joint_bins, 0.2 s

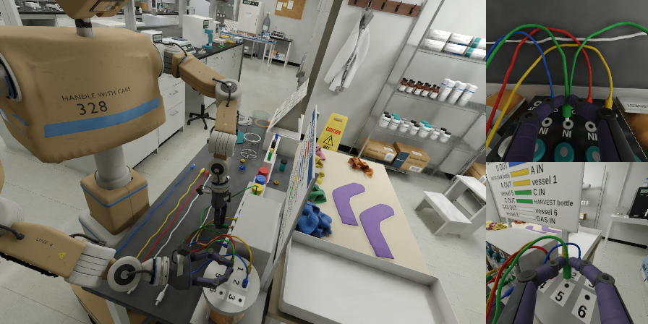R joints 48 20 -75 55 5 17 145, 609 -66 192, 66 73 -17, 74 -67 0, 2, tips 0 -9 146, 0 10 147. L joints 82 6 -113 69 -56 -9 83, 469 103 94, 21 -8 -97, -30 94 -14, 1, tips 0 8 146, 0 -9 146. Torso joints 620. Base. Camera 749 -362 752, -38 73 -57, 82 54 16

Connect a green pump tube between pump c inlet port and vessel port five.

125 127 128 124 130 131 126 0 128 128 128 128 128 128 128 127 127 120 129 133 122 0 128 128 128 128 128 128 128 128 128 128
